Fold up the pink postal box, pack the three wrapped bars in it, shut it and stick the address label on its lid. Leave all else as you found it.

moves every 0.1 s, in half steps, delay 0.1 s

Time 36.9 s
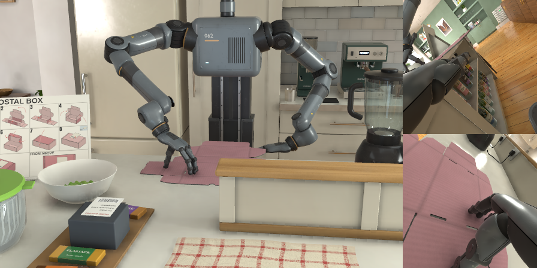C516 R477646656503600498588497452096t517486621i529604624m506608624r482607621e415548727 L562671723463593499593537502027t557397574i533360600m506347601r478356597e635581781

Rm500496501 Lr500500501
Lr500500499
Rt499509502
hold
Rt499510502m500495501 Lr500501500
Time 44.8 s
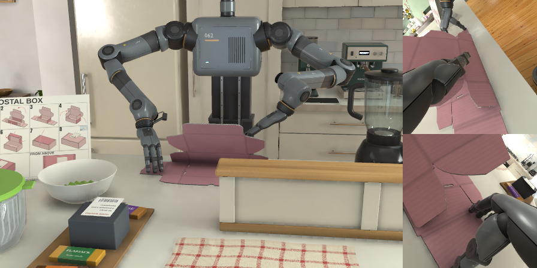C516 R453646665500600497530497405096t517486621i529606624m506607624r482607621e403559757 L556631656510600500600490501027t557397574i533360600m506347601r478355595e632574719

L495528485500500492500r500501502
Rm500500501 L497514493r500501502
Rt503508503 L498508498
Lr500502503
Rm500500501 Lm500501501r500503504
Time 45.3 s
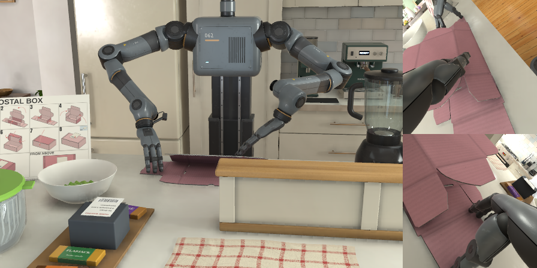C516 R453646665500600497530497405096t517487622i529606624m506607624r482607621e403559757 L556634654512599499599488501027t557397574i533360600m506347601r478354595e631575718

hold
Lr501503504
Lm500501501r501503504
hold
Lm500501502
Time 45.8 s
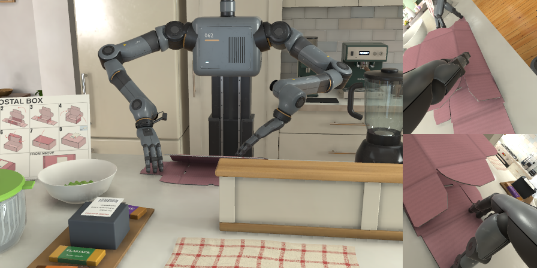C516 R453646666500600497530497405096t517487622i529606624m506607625r482607621e403559758 L556634654512599499599488501027t557397574i533360600m506347601r478355596e631575718

Lr500502502
Rt503508502 Lm500500501
hold
Lm500501501r501503504
Rm500499501 Lm500503503r501504505
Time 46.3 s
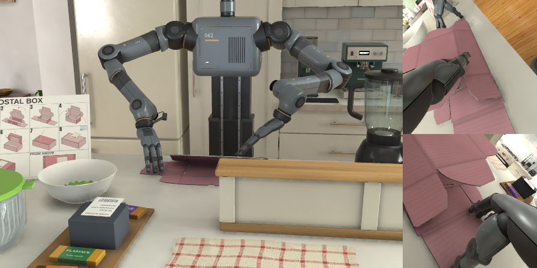C516 R453646666500600497530497405096t517487622i529606624m506608625r482607621e403559757 L556634654512599499599488501027t557397574i533360600m506347602r478355596e631575718

hold
Lm500501500
Lm500499499r501504504
Rt503509503 Lm500499498
R500524500502500500500t503510503 Lm500499498
Lm500500499
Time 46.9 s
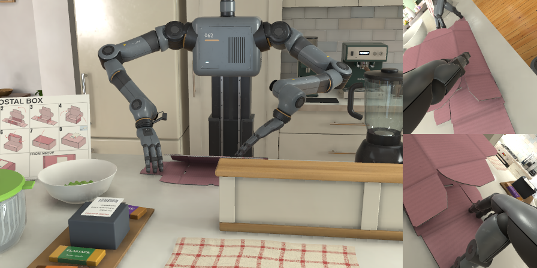C516 R453646666500600497530497405096t517486622i529606624m506607625r482607621e403559757 L556634654512599499599488501027t557397574i533360600m506348602r478356597e631575717

Rt502511503
L500506498503500497500
Rt502510503
Rt502510502
Rt502509502m500498500
hold
Rt502508502
Rt502507502
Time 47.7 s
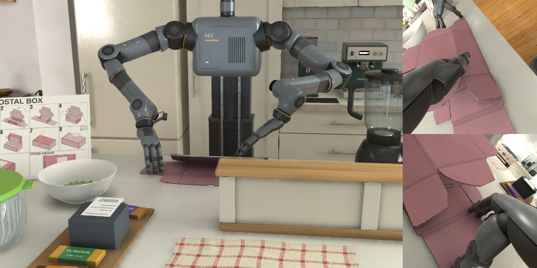C516 R453646666500600497530498405096t517487621i529606624m506608624r482607621e403559757 L556634654513599499599487501027t557397574i533360600m506348601r478356597e631575717

R498522502t502506501
Rt502505501
hold
Rt501505501m500497502
L505490515502500502500
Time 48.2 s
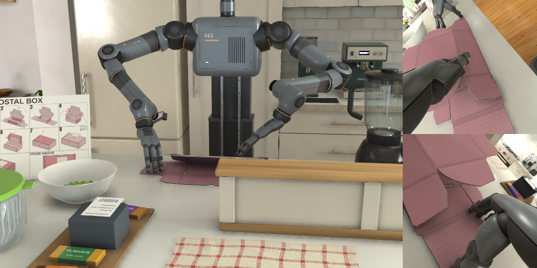C516 R453646666500600498530498405096t517486621i529606624m506608624r482607621e403558757 L556634654513599499599487501027t557397574i533360600m506348601r478356597e631575717

L512466541502500511500
Rm500497502 L516458561503502515500
L515462571502502519500
Rm500496501 L514476577502500519500r501500500
L513490583502500519500r500499499
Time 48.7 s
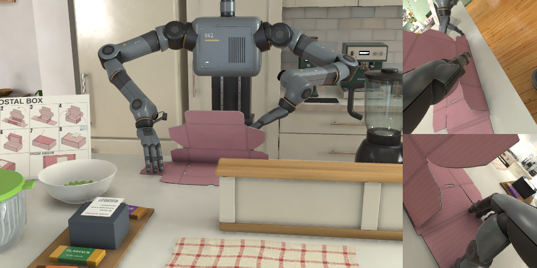C516 R453646666500600497530497405096t517487621i529606624m506608625r482607621e403559758 L559625671498600499600502501027t557397574i533360600m506347601r478359600e643568733

L512508586502500519500r500498497
R500522500 L512526588502500519500r500497497
R503496497502502498500m500496501 L512538588502500517500
R508458491502504498500 L512542585501500515500
R511442459508506502500t500501501m500498500 L538530553500500510500
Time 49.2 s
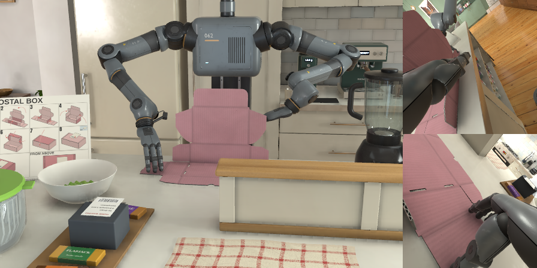C516 R454640664500600499528499404096t518491622i529606624m506604625r482607621e402556757 L563633697480598500598520501027t557397574i533360600m506347601r478356597e650561756

R510456426521506507500t499497500m500502499 L577512513
R518474408527504508500t499496500m500503499 L601504487
R527480402527502508500 L605502478
R545484416525502505500 L595498467502504498500e502492502
R564488432520504504500 L581492456501508496500e503496478
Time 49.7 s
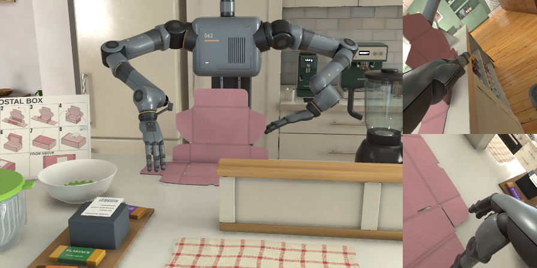C516 R460634643495598521524522406096t517487622i529606624m506607625r482607621e413553730 L586633693479598500598521500027t557397574i533360600m506347601r478356597e651556765

R575492445515504505500 L553484436499514494500
R581492448513504505500e579502427 L519476414500520492500
R583494448514504503500e589500429 L501472400500522492500
R581496448514502503500 L496472397500524492500
R557498465510500502500 L491472400498524489500
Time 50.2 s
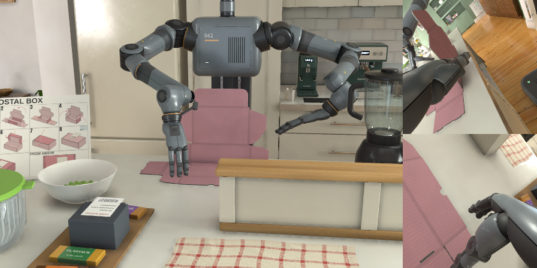C516 R482632629493593536520537409096t517487622i529606624m506607624r482607621e437554710 L593627671485599503597515482027t557397574i533360600m506347601r478356597e648561742

R523496487 L486468403498524491500
L465466425497524493500
L438468454497526495500
L424474482498522498500
L422482500500518500500
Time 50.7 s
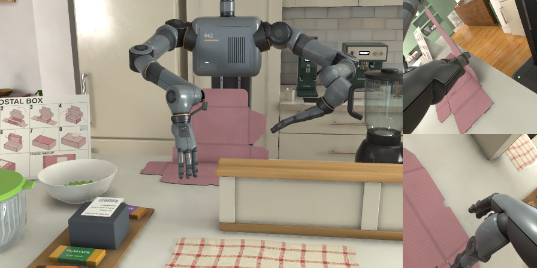C516 R484632627492593537520538410096t517487622i529606624m506607624r482607621e441554708 L581619653491600505591510459027t557397574i533360600m506347601r478356597e637567720

L427486509500516502500
R504500501 L428484513501516504500
L425484515502516502500
L422484512500516502500
L422486512502516502500
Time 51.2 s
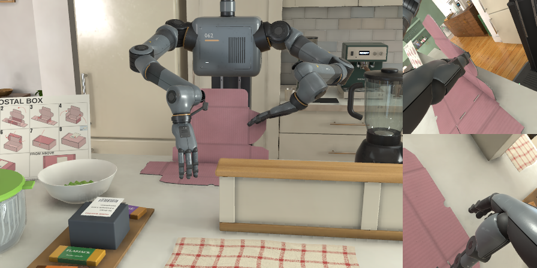C516 R485632627492593537520538410096t517487622i529606624m506607624r482607621e441554708 L561615656491599507583511446027t558397574i533360600m506347601r478356597e629571711

R498500500 L419484513502516502500
R498500500 L421484514502516502500
L423486514502516502500e458504466
L447490509500512502500
L479494504
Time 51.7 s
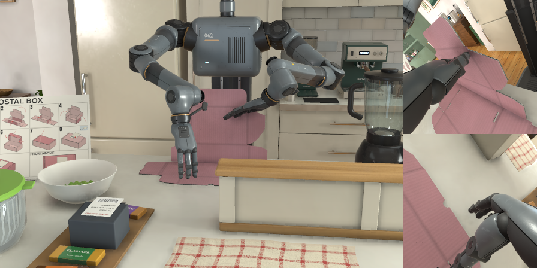C516 R484632627492593537520538410096t517487622i529606624m506607624r482607621e441554708 L541611659490599509574513434027t558397574i533360600m506347601r478356597e618572702

hold
hold
hold
hold
hold
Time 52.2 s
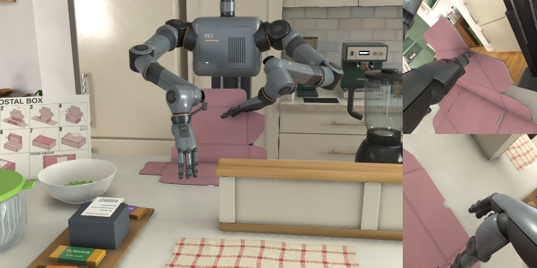C516 R485632627492593537520538410096t517487622i529606624m506607624r482607621e441554708 L541611659490599509574514434027t558397574i533360600m506347601r478356597e618573702

R498502500 L500500502
hold
hold
hold
hold
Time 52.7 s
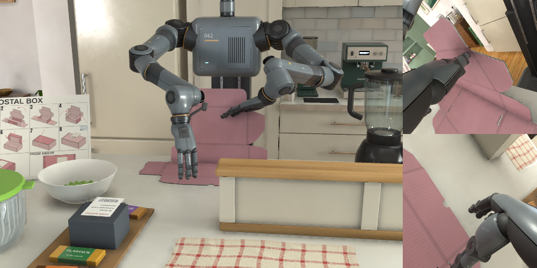C516 R484632627492593537520538410096t517487622i529606624m506607624r482607621e441554708 L541611660490599509574514434027t558397574i533360600m506347601r478356597e618573703

R525504489504512501500t500507502i500496501m500496500r500496500 L497504522500498500500
R549510480508524502500t500513502i499491501m500490500r501490500 L499510545
R553520483506522501500t500514502i499488501m500488500r501488500 L508512559500498500500
R541528488503514503500i499490499m500488500r501488500 L514512567
R522536494502508500500i499491499m500488500r501488500 L511512570
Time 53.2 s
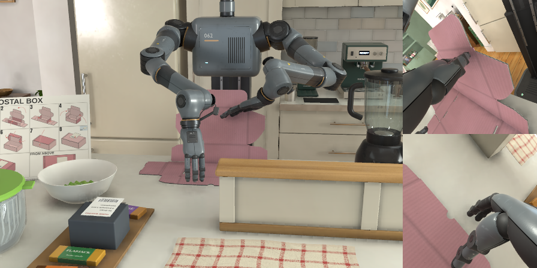C516 R494636623497591542506542410077t517500624i528593625m506595624r483595621e456557704 L542614671490599509575513435027t558397574i533360600m506347601r478356597e625574710

R502536498i500497500m500494500r500495500 L508512567
R494524501t500489498i499494500m500495500r500495500 L504518558
Rt500493499r500496500 L504524548
Rt500509502i499488500m500494500 L508526541
Rt500505499i500499500m500498500r500498500 L509524535
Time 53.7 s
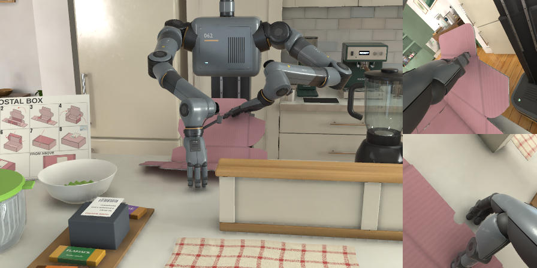C516 R495641623498591542505542410065t517501626i527581625m506585625r484585621e459560704 L544620688490599509575513435027t558397574i533360600m506347601r478356597e632575720

Rt500507499 L506514522
R500500500t500502498 L500504508
Rt500504499i500501500
Rt500512501i499492500m500495500
Rt500501500i500501500m500500501
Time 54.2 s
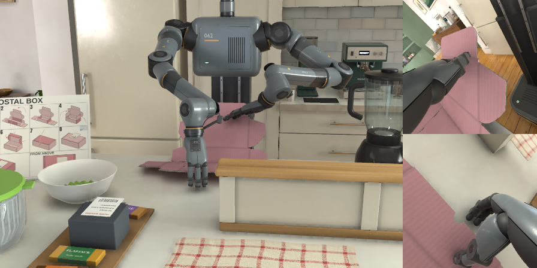C516 R495641623498591542505542410059t517508624i527583625m506585624r484585621e459560704 L544621689490599509575513435027t558397574i533360600m506347601r478356597e633576722

Rt500503500i500499500m500499500
Rt500497499i500505500m500502500
hold
R500500502m500501500
R503500515m500501500
R503500531
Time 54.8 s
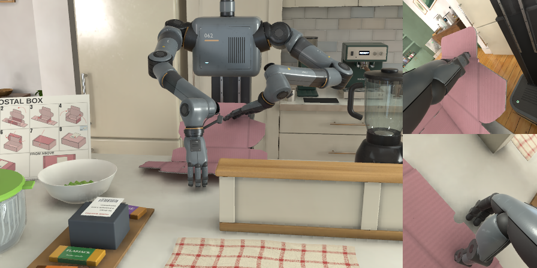C516 R495641623498591542505542410060t517508624i527585625m506584625r484585621e457560705 L544621689490599509575514435027t558397574i533360600m506347601r478356597e633576722

R504500540e451494510
R504498538500502500500 L498498498
R503490531 L494492470
R503484523 L492488441
R502490511 L491488428
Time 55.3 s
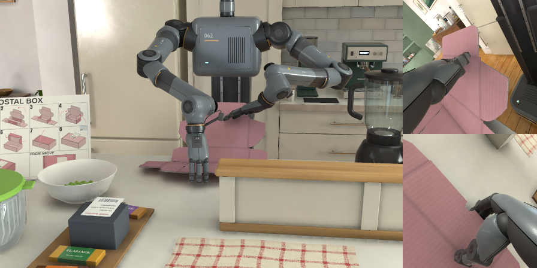C516 R496640633498591542505542409060t517508624i527585625m506585625r484585621e446558707 L543620685490599509575514435027t558397574i533360600m506347601r478356597e630576718

R502498502 L491494427497496495500
L495508429490490488500
L498522432486486481500
L498528434482484478500
L497528436482484478500
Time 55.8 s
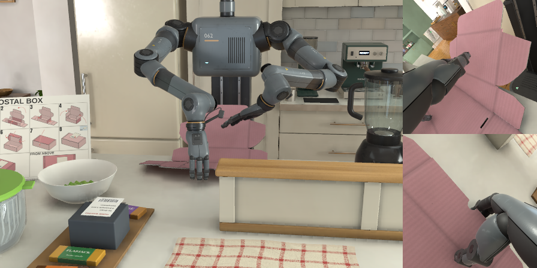C516 R496639634498591542505542409060t517508624i527585625m506585625r484585621e446558707 L543622665500600502581501441027t558397574i533360600m506347601r478356597e621575707

L495530438483484476500
L494532443483484476500
L490534471483484476500
L488538497483486474500
R500498502 L489542512486490479500
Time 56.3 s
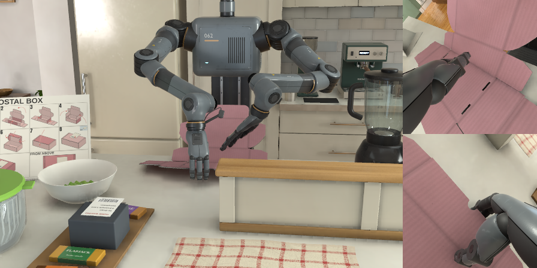C516 R496639634498591542505542410060t517508624i527585625m506585625r484585621e446558707 L542631652525596489585473455027t558397574i533360600m506347601r478356597e614576702

L491544512491494486500
L492544509
L496542501498500500500
L500544502m500501502
Ri500498500 L499546504m500501502
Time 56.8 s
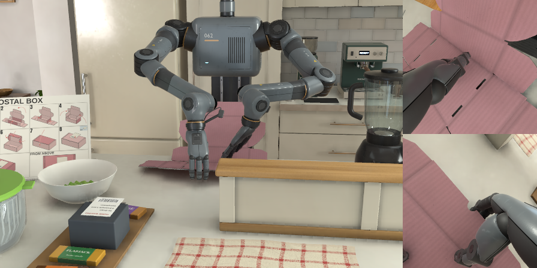C516 R496639634498591542504542410061t517508624i527587625m506585625r484585621e446558707 L540641653532594484585465460028t558397574i533360600m506345598r478355597e611579703

L500536502m500502504
Ri500495500 L500526502498498489500i500498497
Lm500505507
Ri499494500 Li500499497m500509511
R498496502r500499500 Lm500510512
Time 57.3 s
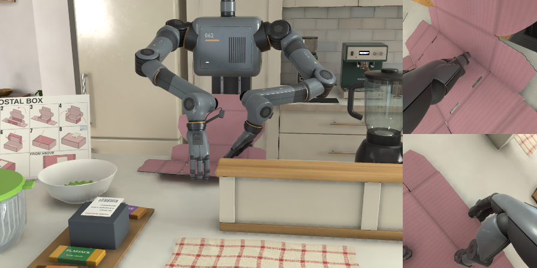C516 R496639634498591542504542410062t517508624i527588625m506586625r484586621e446558707 L540644653528595485586469460031t558397574i533358598m506341594r478355597e612580704

R491486523500504500500i499494500 L499516504i500498496m500510512
R482474543500508500500i499493500m500499499 L499512504i500498496
R489466553502502498500i499492500m500499500 Li500498495m500510512
R499464553504492499500i499491500 L502512500m500511513
R501472541506480501500i499491500 Li500499495m500512514
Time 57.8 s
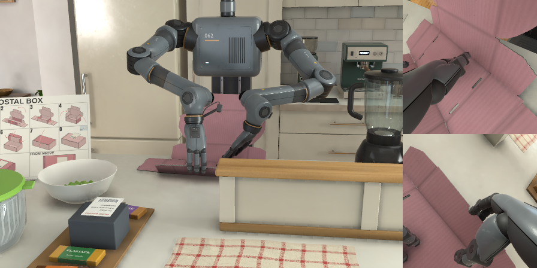C516 R494633643499590543502543410062t517508624i527588624m506585624r484585621e435555711 L539644654528595485585468459031t558397574i533357597m506342595r478356597e611580704

R500484527508470502500i499490500e487480501 L507514497i500499499m500513514
R497492514506464501500i499489500 Lm500514515
R494498509504462501500 L507514497i500499501
R492500510502462500500 Li500501503m500516518
R491502512500462500500i499491500 Li500501502m500517518
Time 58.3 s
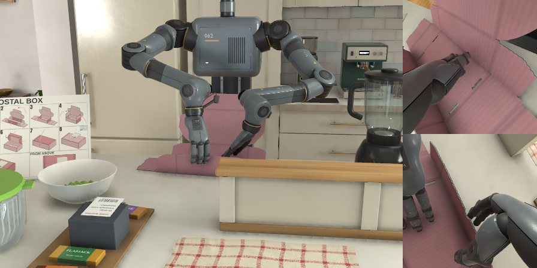C516 R494630648485589544528546416060t517508624i527585625m506585625r484585621e433552712 L539644654528595485585468459031t558397574i534356594m506343595r478356597e611580704

R491504512498462500500 Lm500518519
R491506512498462498500 Li500500499m500517518
R491510514498462498500i499494499 Li500498498m500518518
R491510514497462497500i500495499 Li500499498m500518518
R490512516497462495500i500497499 Li500498497m500519519
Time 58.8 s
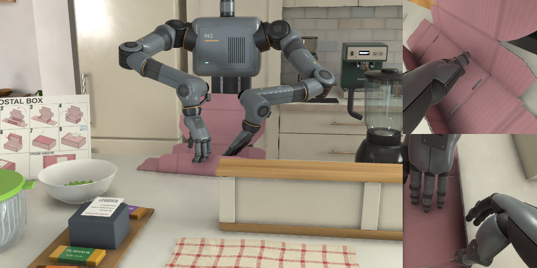C516 R491630651473591533556542429058t517508624i527581625m506585625r484585621e429552714 L539644654528595485585468459030t558397574i533357597m506343597r478356597e611580704

R491512514497464495500i500498500e486496509 Lm500520519
R494510509498478498500i500499500 Li500500499m500520520
R495508503 L509516496i500501501m500521520
R498506502502498500500i500499500 Lm500521520
Ri500500501 Lm500522520
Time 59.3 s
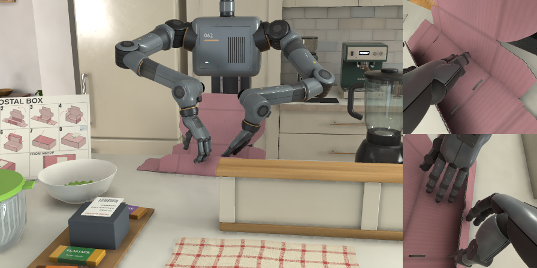C516 R490631653470592524571538440058t517508624i527582624m506585625r484585621e427551716 L538644654528595485586468459029t558397574i533357596m506345598r478356597e611580704

R496506499502498500500 L511518494m500523521
R488504491497490495500i500501501
R478502481492480488500i500501500 Lm500524521
R473502476491474486500
R475504474493474486500
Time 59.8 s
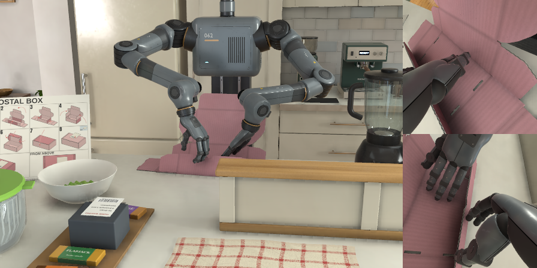C516 R487631650474595517579531447060t517508624i527584625m506585625r484585621e424552719 L538643654528595485586468459029t558397574i533358597m506346600r478356597e611580704

R480504469493474486500 Lm500524521
R482506468493474486500i500499500
R485512466493474484500i500500499 Lm500524520
R481520463495476485500t499501500i500501500 Lm500524520
R479530465497480487500t496501501 Lm500525520
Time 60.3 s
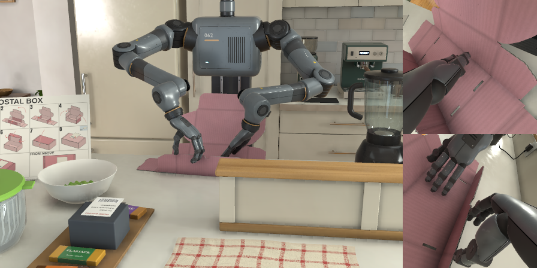C516 R483630642485599505593516466061t520507623i527584625m506585625r484585621e426555718 L538643654528595485586469459028t558397574i533358597m506346601r478356597e611580704

R484526462496484489500t498501500
R488516463498486491500
R493506466498486491500
R499468477498480489500
R502434492499472487500e499476494 Lm500523519
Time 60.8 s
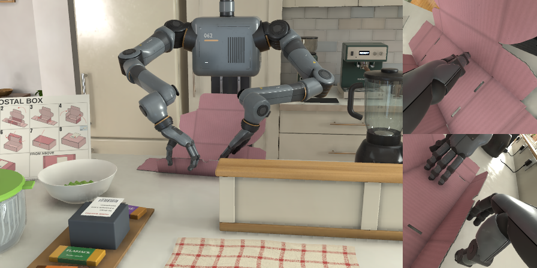C516 R479632634496600501598504483059t516509623i527585625m506585625r484585621e432559714 L538643654527595485586469459028t558397574i533358597m506348602r478356597e611580704

R507446516498478491500e478476506
R513480536499490496500 Lm500523519
R519496545500494498500
R520496549
R526498567502494500500
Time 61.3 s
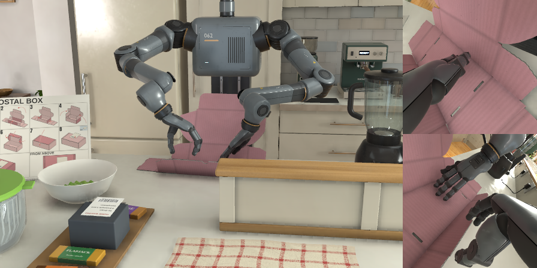C516 R482624642500600499600499495059t516509623i527585625m506585625r484585621e424555720 L538643654527595485586469459028t558397574i533358597m506347601r478356597e611580704

R534504581502494498500
R531532572502494498500e473504531
R522564550e489518520
R512588521e509536506
R506598501e521544498 L516514491497498485500
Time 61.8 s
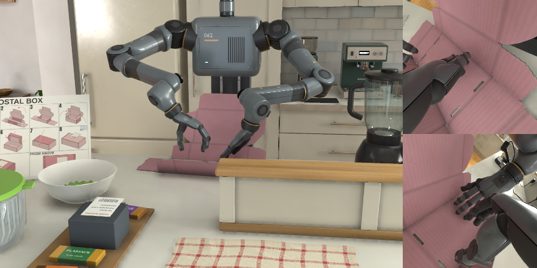C516 R489632661501600500600499499059t516509623i527585625m506585625r484585621e419559727 L538643654528595485586469459028t558397574i533358597m506347601r478356597e611580704

R501582494e524538495 L520482494498502489500
R501558496e517526498 L528450494501506494500m500522518
R502530498 L555454489502502500500m500516511
R502502502 L491520502498496500500m500491494
R502500502 Lm500484488
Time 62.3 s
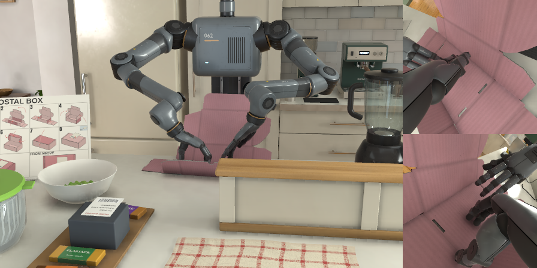C516 R490645660501600500600499499060t517508623i527585625m506585625r484585621e421564726 L543639653527595486586470458017t558397574i533358597m506370621r478356597e615578704

L474512505498500498500m500481485
R494502499 Lm500488489
Lm500491491
R509500496 L519490496500502498500
R523498491 L550470486501504496500
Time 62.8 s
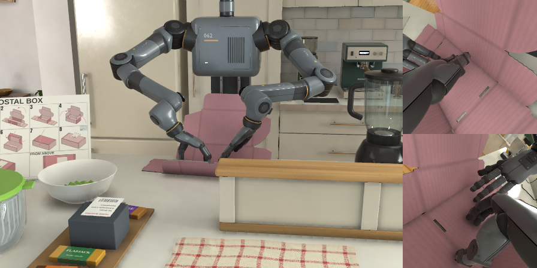C516 R489645660501600500600499499059t517509623i527585625m506585625r484585621e422564726 L540640654528595485585468458027t557397574i533358597m506348603r478356597e613578703

R527500487 L574464477500502500500
R523506491 L589480476503494507500
R515512495500498500500 L596496480508490512500
R510516500 L600502483509488514500
R506520501 L600504483507486516500
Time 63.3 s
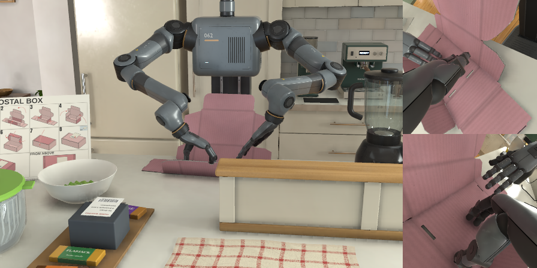C516 R495645658501600500600499499062t517505623i527584625m506584624r484585621e425565723 L562635649523597489588474460028t557397574i533358597m506347601r478356597e626572710

Rt500505501m500502500 L599504485507486516500
R502520500 L597502498506484511500
Rt500507501i500502500 L589498521505482505500
Rt500504500 L579496544502482502500
Rt500507500i500499500m500499500 L567502561500482500500
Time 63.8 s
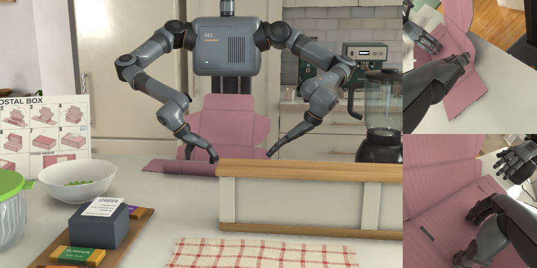C516 R495645658500600500600500500063t517504624i527583625m506585624r484585621e426565723 L588634651513599496595486473028t557397574i533358597m506347601r478356597e640566724

Rt500512500i500496500m500497500 L549514574502484500500
Rt500517500i500494500m500496500 L531526582502486500500e539454566
Rt500516500i500495500m500497500 L521532584502488500500
Rt500514500i500497500m500499500 L516532585500490500500
Rt501510500i500498500m500501500 L511526570500492500500
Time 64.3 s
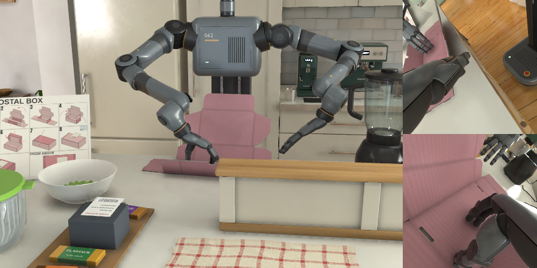C516 R495645658500600500600500500058t517506624i527582625m506581624r484585621e426565723 L598639674513599498598486487028t557397574i533358597m506347601r478356597e650553743

Rt500507500i500499500m500502500 L505514534
Rt500505500i500501500
Rt500504500 L499504494
Rt500502500i500502500m500501500
L480506498
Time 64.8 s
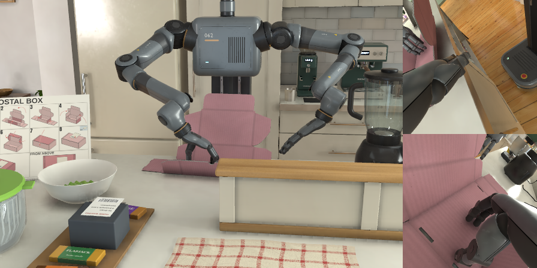C516 R496645658500600500600500500056t517510623i527581624m506583624r484585621e426565722 L599642681513599498599486489028t557397574i533358597m506347601r478356597e651550746

Rt500501500i500502500m500501500 L441516499
L423516485
L438500456500502500500
Ri500503500 L460486430500506500500
L471480418502508500500
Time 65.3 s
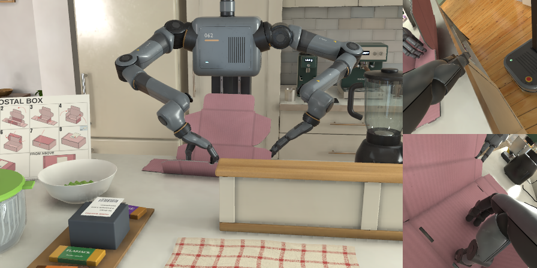C516 R495645658500600500600500500056t517510623i527582624m506584624r484585621e426565722 L586643676514599498598486488028t557397574i533358597m506347601r478356597e647562737

Rt500500501 L464480419502510500500
L447480423500514500500r500499499
L432484434498520500500
L425490451498526500500r500499498
Rt499501500 L425498467500532500500
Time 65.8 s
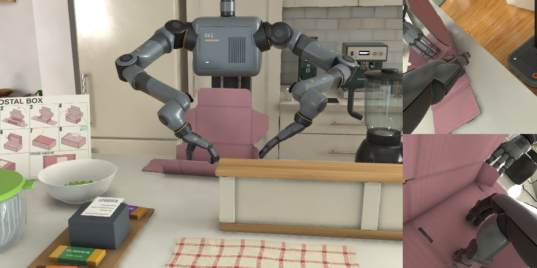C516 R496645658499600500600501500058t518509624i527583624m506584624r484585621e426565722 L572638656514599496595486473028t557397574i533358597m506347602r478356597e634572719

L429510480500534500500
L463514484500522500500r500500501
L525506477500498500500r500500501
L575496467500480500500i500499499
L588488462498472498500r500500499
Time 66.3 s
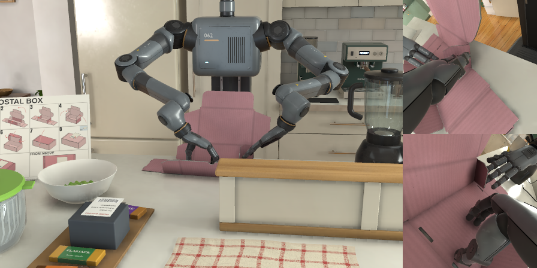C516 R495645658500600500600500500058t518510624i527584624m506584624r484585621e426565722 L566639650513599494590486459028t557397574i533358597m506347601r478355597e628573713

L572480452497472493500r500498497
L543470436497472487500r500498498
L520464425498474483500
L511466421498474481500
L508480426497480485500r500498498
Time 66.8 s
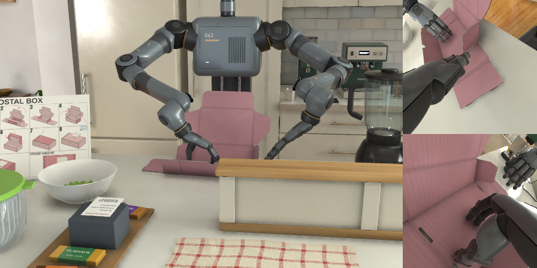C516 R496645658500600500600500499058t518509624i527583624m506584624r484585621e426565722 L581631635524597496596476485028t557397574i533357596m506347601r478355597e626568707

L501502439497490493500
L496516450500496498500
L494520454500498500500
L492522451500498502500
L492526451
